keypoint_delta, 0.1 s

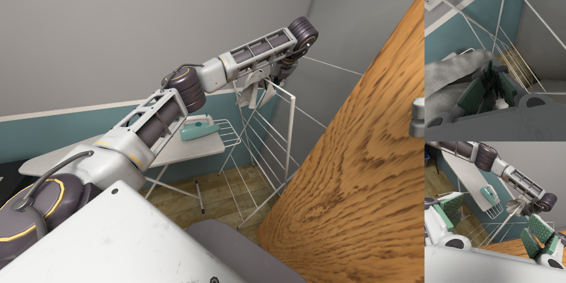R 263 66 178, -53 45 72, 61 -39 69, 112. L 278 256 671, 1 85 52, 100 0 -2, 2. Camera 1494, 0 68 73, 100 0 0

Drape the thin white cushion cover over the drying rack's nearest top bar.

R500500500500500500500500500 L500500501530499499468499500
